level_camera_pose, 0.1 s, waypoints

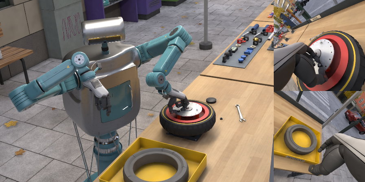R -197 749 1374, 0 100 0, 62 0 -79, 32, tips 16 15 124, 15 79 126, 6 44 74. L 129 904 1588, 0 100 0, -89 0 -46, 9, tips 17 -29 106, 18 -64 107, 7 -43 74. Base. Camera 1020, -3 44 90, 100 8 0
R451687594500600500562500421032t500500500i500500500m500500500 L532726647500600500411500454009t500500500i500500500m500500500 B500500500

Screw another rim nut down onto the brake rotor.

R451687594500600500562500421031m500500498 L532726647500600500411500454010
